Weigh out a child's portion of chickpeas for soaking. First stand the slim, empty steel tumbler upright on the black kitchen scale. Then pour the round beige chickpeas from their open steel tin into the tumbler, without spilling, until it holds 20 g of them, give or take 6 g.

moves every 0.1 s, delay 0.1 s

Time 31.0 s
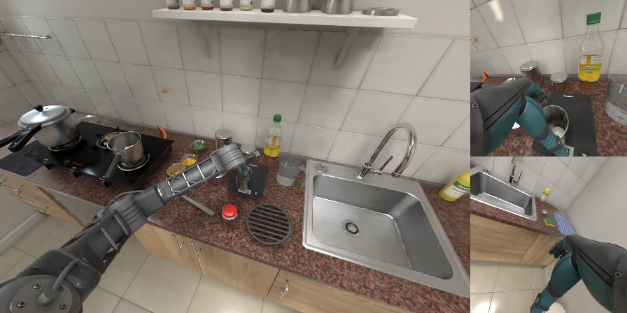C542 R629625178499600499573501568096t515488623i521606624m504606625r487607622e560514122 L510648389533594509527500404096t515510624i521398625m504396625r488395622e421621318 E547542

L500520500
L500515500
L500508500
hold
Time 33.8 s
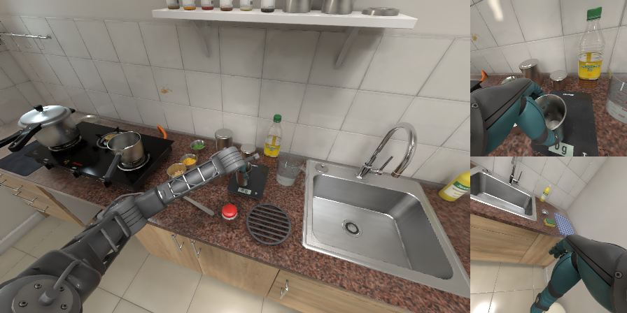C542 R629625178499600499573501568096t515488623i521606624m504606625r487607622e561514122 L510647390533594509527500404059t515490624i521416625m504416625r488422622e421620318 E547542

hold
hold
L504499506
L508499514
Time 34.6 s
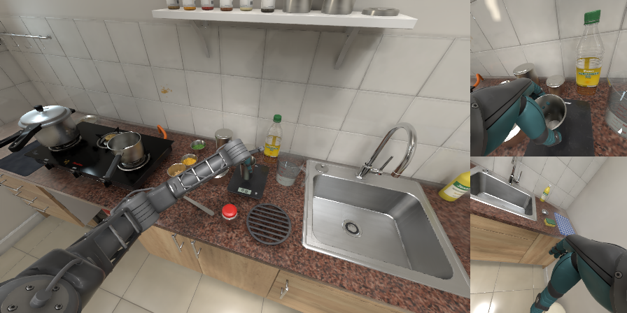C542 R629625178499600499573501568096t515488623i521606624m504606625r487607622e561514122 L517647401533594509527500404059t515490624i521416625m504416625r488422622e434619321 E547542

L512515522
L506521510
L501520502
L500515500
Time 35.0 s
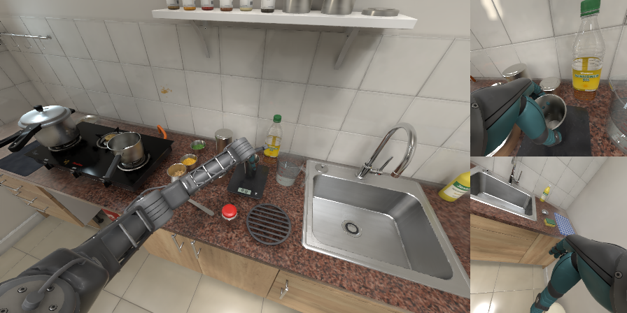C542 R629625178499600499573501568096t515488623i521606624m504606625r487607622e561514123 L520654407533594509527500404059t515490624i521416625m504416625r488422622e441619321 E547542

hold
hold
L499502500
hold
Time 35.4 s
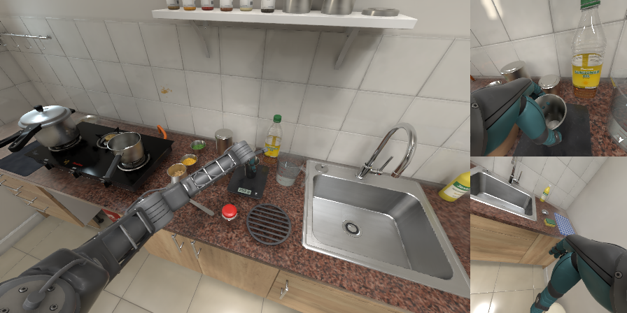C542 R629625178499600499573501568096t515488623i521606624m504606625r487607622e561515122 L521656408533594509527500404059t516490624i521416625m504416625r488422622e440619321 E547542

Lt500484499i500510500m501505500
Lt500495500i500503500m500502500
Lt500501500i500499500m500499500r500499500
Lt500503500i500497500m500497500r500496500
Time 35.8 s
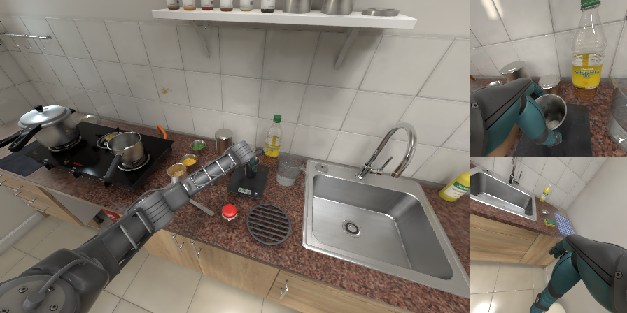C542 R629625178499600499573501568096t515488623i521606624m504606625r487607622e561515122 L520656408533594509527500404061t516491624i521415625m504416625r488422622e440619321 E547542

Lt500504500i500495500m500495500r500494500
Lt499517500i500483500m500484500r500483500
Li500488501r500480500
Li500491500
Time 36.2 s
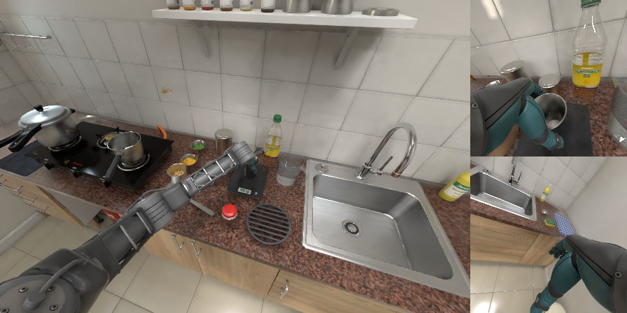C542 R629625178499600499573501568096t515488623i521606624m504606625r487607622e561514122 L520656408533594509527500404090t515505625i521400626m504402625r488406622e440619320 E547542

Lt500502500
hold
L500499500t500502500i500496499m500497500r500496500
L500493500
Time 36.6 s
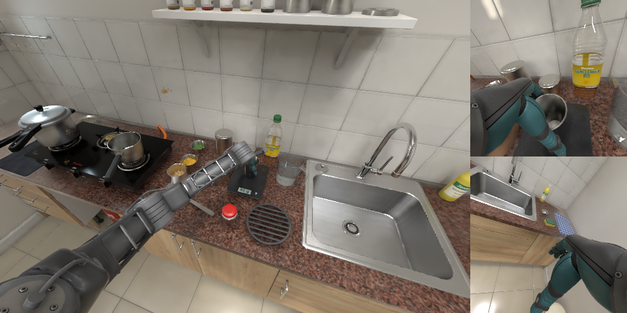C542 R629625178499600499573501568096t515488623i521606624m504606625r487607622e561514122 L520656408533594509527500404094t515508624i521399626m504398625r488398622e440619321 E547542

L499484500
L496473500501499499500e492492506
L490467499501499498500
L475469499502498495500
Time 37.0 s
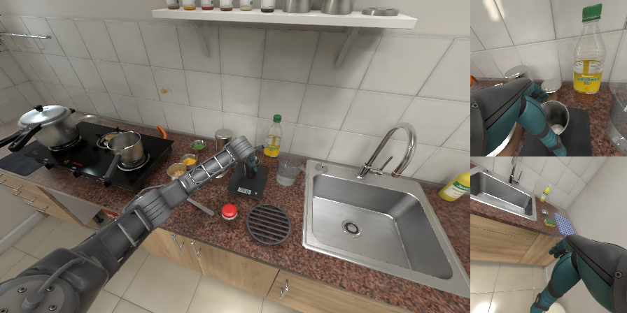C542 R629625178499600499573501568096t515488623i521606624m504606625r487607622e560514122 L519646407534593511528501404096t515510623i521396625m504396625r488395622e437617322 E547542

L460476498503497492500
L449488497504496490500
L445498497505496489500t500503499i500496498m500495499r500496498
L444504497505496489500t500509496i500493496m500492497r500493497
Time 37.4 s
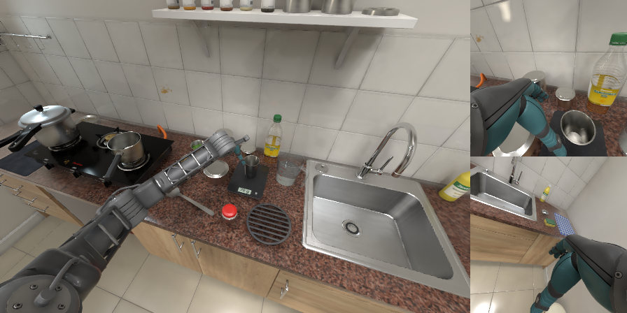C542 R629625178499600500573501568096t515488623i521606624m504606625r487607622e560515122 L500640407545587518534502406096t515511623i521395625m504395625r488394622e415617319 E547542

L445504496505496489500
L447504496504496489500e448494474
L448504497504496489500e459505467
L447505497505496489500e466512462
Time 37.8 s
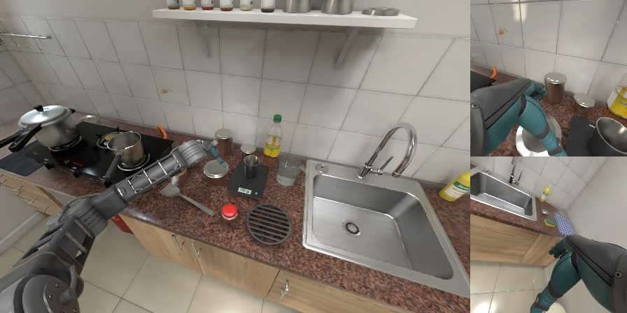C542 R629626178499600500573501568096t515488623i521606624m504606625r487607622e561515122 L476641406559576528540502408096t515519620i521389621m504388622r488388619e394616308 E547542

L444506497505496489500
L443506497505495489500t500499500
L443506498505495489500
L445506497505495489500
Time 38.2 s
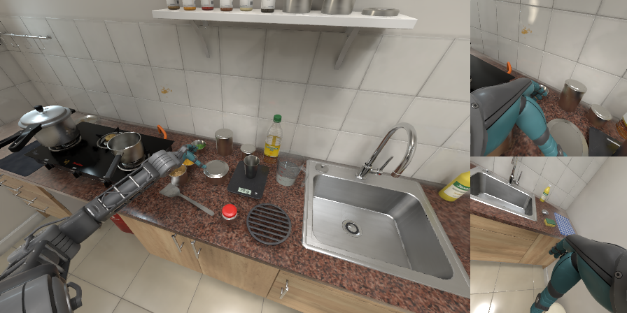C542 R629626178499600500573501568096t515488623i521606624m504606625r487607622e561515122 L456643405567565536545502411096t515518620i521389621m504388622r488388619e383622290 E547542

L447507497504496490500e484505466
L452509497504496491500e486501472
L459510498504496492500e489499478
L472513499503497494500e494501485
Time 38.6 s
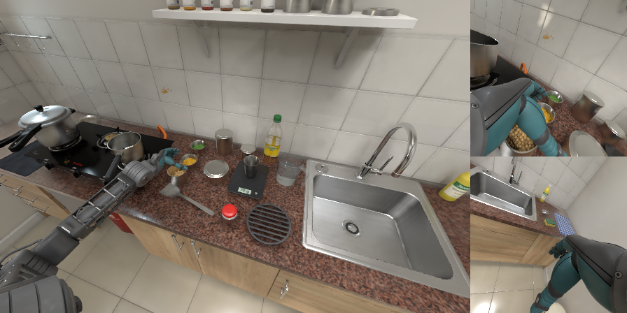C542 R629625178499600499573501568096t515488623i521606624m504606625r487607622e561515122 L436646404573553543550501414096t515517620i521389621m504388622r488388619e377623278 E547542

L485514499e498502492
L494510500
L499504500500500499500
hold
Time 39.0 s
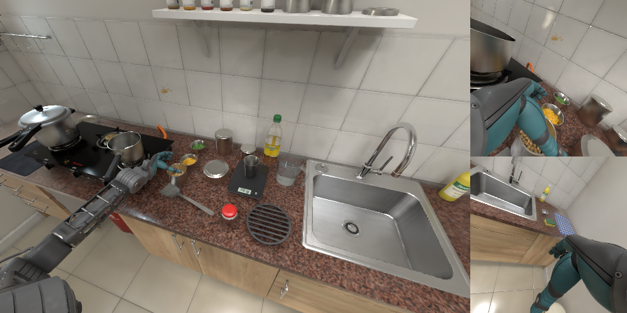C542 R629625178499600499573501568096t515488623i521606624m504606625r487607622e560514122 L432649404574550545551500414096t515517620i521389621m504388622r488388619e376623276 E547542

hold
L500507500
L500514500
L500523500
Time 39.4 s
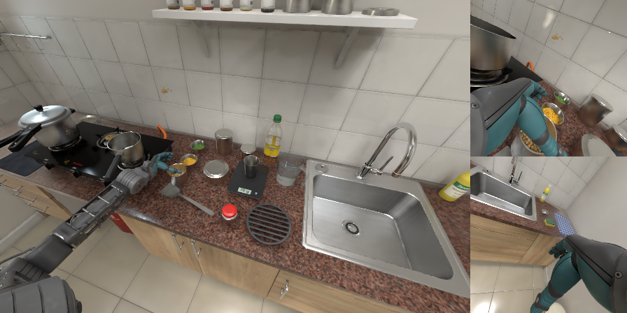C542 R629625178499600499573501568096t515488623i521606624m504606625r487607622e561514122 L432652404574550545551500414096t515517620i521389621m504388622r488388619e377624276 E547542

L501527500
L500529500
L500527500
L500523500
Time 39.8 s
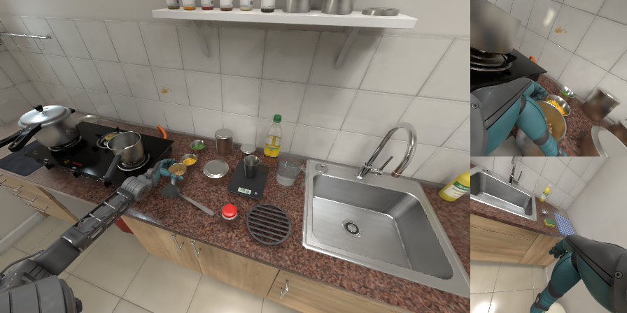C542 R629625178499600499573501568096t515488623i521606624m504606625r487607622e560514122 L432664404574550545551500414096t515517620i521389621m504388622r488388619e380627276 E547542

L500518500
L500510500
hold
L500500500
